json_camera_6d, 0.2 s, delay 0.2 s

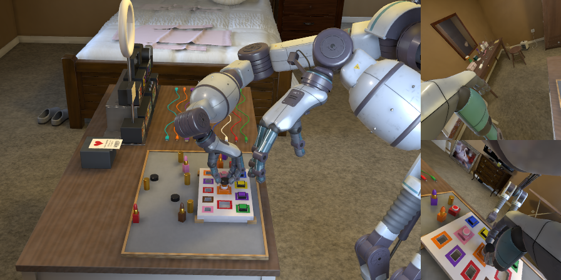R 47 125 1672, -2 89 45, 97 -10 23, 21, tips 21 37 153, 34 79 155, 9 78 155. L 147 43 1078, -1 89 46, 74 -30 60, 119, tips 22 14 152, 30 -130 154, 6 -130 154. Camera 962, 2 -89 -46
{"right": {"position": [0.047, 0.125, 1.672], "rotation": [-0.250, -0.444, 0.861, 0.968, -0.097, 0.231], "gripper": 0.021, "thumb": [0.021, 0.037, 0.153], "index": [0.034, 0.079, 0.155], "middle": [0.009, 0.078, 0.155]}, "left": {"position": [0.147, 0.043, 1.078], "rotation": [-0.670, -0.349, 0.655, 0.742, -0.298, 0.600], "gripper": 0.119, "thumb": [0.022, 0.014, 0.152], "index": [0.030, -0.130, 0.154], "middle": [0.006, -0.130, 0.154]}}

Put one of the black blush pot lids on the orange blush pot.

{"right": {"position": [0.047, 0.131, 1.676], "rotation": [-0.250, -0.450, 0.857, 0.968, -0.103, 0.228], "gripper": 0.006, "thumb": [0.023, 0.052, 0.149], "index": [0.033, 0.072, 0.153], "middle": [0.009, 0.071, 0.152]}, "left": {"position": [0.146, 0.044, 1.078], "rotation": [-0.670, -0.349, 0.655, 0.742, -0.299, 0.600], "gripper": 0.119, "thumb": [0.022, 0.014, 0.152], "index": [0.030, -0.130, 0.154], "middle": [0.006, -0.130, 0.154]}}
